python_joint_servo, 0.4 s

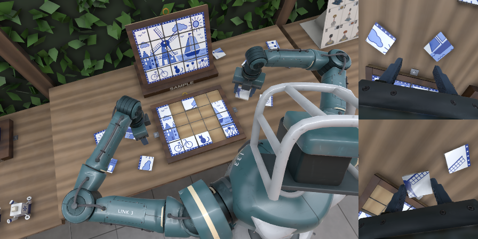R joints 84 50 -74 119 93 -103 -64, 385 -187 60, -1 -1 -100, -72 -69 1, 54. L joints 92 61 -83 113 95 -98 -44, 414 265 59, -1 0 -100, 99 -11 -1, 69. Torso joints 266. Base. Camera 37 261 864, 40 -17 -90, -46 -89 -4
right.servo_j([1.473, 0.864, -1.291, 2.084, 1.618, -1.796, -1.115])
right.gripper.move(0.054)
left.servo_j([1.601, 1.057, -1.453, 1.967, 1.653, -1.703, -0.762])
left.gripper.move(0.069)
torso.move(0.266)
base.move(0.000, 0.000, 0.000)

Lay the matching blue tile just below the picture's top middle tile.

right.servo_j([1.558, 0.450, -1.405, 1.882, 1.608, -1.732, -1.267])
right.gripper.move(0.046)
left.servo_j([1.618, 1.109, -1.491, 1.665, 1.605, -1.697, -1.089])
torso.move(0.264)
